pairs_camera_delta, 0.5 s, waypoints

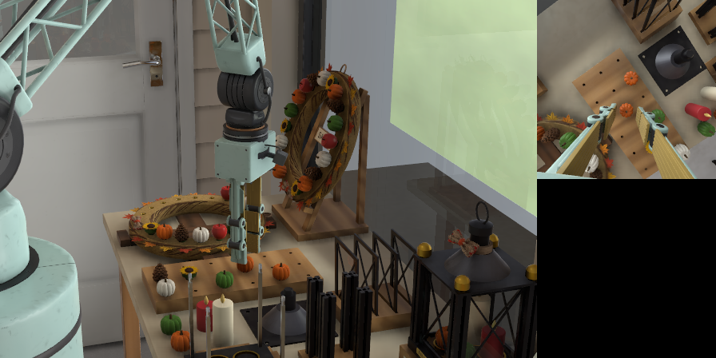R -47 140 1858, -1 94 34, -43 30 -85, 49. Base. Camera 858, 1 -94 -35

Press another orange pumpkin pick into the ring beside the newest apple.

position x=-1 y=+27 z=+11 rotation rx=+0.4 ry=+0.1 rz=-0.2 grip=-45 | base forward=+0 left=+0 turn_left=+0.0
